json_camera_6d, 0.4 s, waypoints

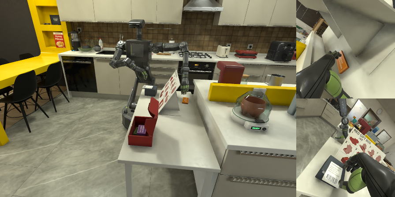R -50 -200 1570, 24 90 36, 94 -13 -31, 33, tips 15 23 124, 21 71 125, 4 71 125, -12 72 121, -27 74 109. L 354 -68 1568, 10 91 40, 28 -41 87, 96, tips 15 36 107, 21 -130 107, 4 -130 108, -12 -131 105, -30 -124 85. Base. Camera 1394, 2 -90 -43
{"right": {"position": [-0.050, -0.200, 1.570], "rotation": [0.232, -0.414, 0.880, 0.942, -0.130, -0.309], "gripper": 0.033, "thumb": [0.015, 0.023, 0.124], "index": [0.021, 0.071, 0.125], "middle": [0.004, 0.071, 0.125], "ring": [-0.012, 0.072, 0.121], "little": [-0.027, 0.074, 0.109]}, "left": {"position": [0.354, -0.068, 1.568], "rotation": [-0.955, -0.022, 0.295, 0.277, -0.413, 0.868], "gripper": 0.096, "thumb": [0.015, 0.036, 0.107], "index": [0.021, -0.130, 0.107], "middle": [0.004, -0.130, 0.108], "ring": [-0.012, -0.131, 0.105], "little": [-0.030, -0.124, 0.085]}, "base": [0.000, 0.000, 0.000]}

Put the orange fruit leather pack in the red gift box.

{"right": {"position": [-0.057, -0.195, 1.575], "rotation": [0.232, -0.417, 0.879, 0.921, -0.196, -0.336], "gripper": 0.033, "thumb": [0.015, 0.023, 0.124], "index": [0.021, 0.070, 0.126], "middle": [0.004, 0.071, 0.125], "ring": [-0.012, 0.072, 0.121], "little": [-0.028, 0.074, 0.109]}, "left": {"position": [0.352, -0.062, 1.561], "rotation": [-0.955, -0.032, 0.295, 0.282, -0.406, 0.869], "gripper": 0.096, "thumb": [0.015, 0.031, 0.111], "index": [0.021, -0.125, 0.111], "middle": [0.004, -0.125, 0.112], "ring": [-0.012, -0.126, 0.109], "little": [-0.029, -0.121, 0.088]}, "base": [0.000, 0.000, 0.000]}
